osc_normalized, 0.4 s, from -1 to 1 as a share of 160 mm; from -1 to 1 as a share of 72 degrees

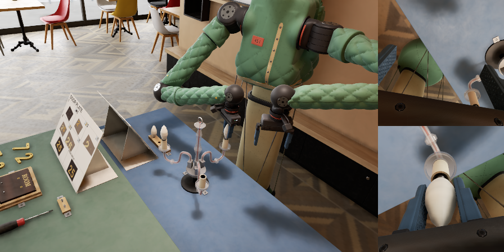R 465 12 241, 1 -1 -100, -56 -83 0, 33. L 566 252 352, 0 0 -100, 49 -87 0, 110. Base. Camera 1525 493 1028, -69 -46 -55, -58 81 5

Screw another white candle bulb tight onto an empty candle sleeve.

[0.000, 0.000, -0.006, 0.013, -0.010, -0.482, 0.20, 0.000, 0.000, 0.000, 0.000, 0.000, 0.000, -1.00, 0.000, 0.000, 0.000]
